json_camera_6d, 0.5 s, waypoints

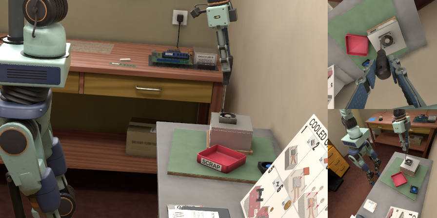R 194 -142 1695, 16 95 27, 26 -30 92, 30. Base. Camera 708, 8 -94 -34
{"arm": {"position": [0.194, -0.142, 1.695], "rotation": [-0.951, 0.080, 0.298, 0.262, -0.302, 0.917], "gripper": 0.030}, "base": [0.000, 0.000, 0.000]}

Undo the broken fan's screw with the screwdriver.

{"arm": {"position": [0.192, -0.131, 1.701], "rotation": [-0.951, 0.080, 0.298, 0.262, -0.302, 0.917], "gripper": 0.000}, "base": [0.000, 0.000, 0.000]}
